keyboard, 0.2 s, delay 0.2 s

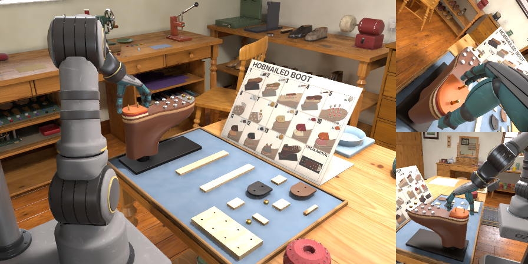R -194 405 1016, 0 100 0, 77 0 64, 74, tips 13 -4 104, 18 83 105, 3 82 105. Base. Camera 609, 0 43 90, 100 1 0

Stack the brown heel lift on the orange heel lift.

> d40 r4 s13 x1
